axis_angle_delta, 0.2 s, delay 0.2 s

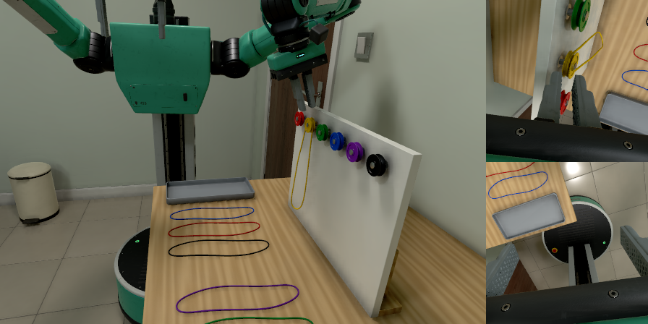R 501 -3 1250, 0 0 -100, 0 -100 0, 110. L 589 375 1119, -5 34 -94, 13 -93 -34, 12. Camera 1243 168 1241, -92 10 -37, 9 99 4

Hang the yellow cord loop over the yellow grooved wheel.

right position: 0.0 -0.1 0.0; rotation: 0.81 -0.59 0.03 0.1
left position: 0.8 -5.5 3.6; rotation: 0.85 -0.50 -0.16 0.1
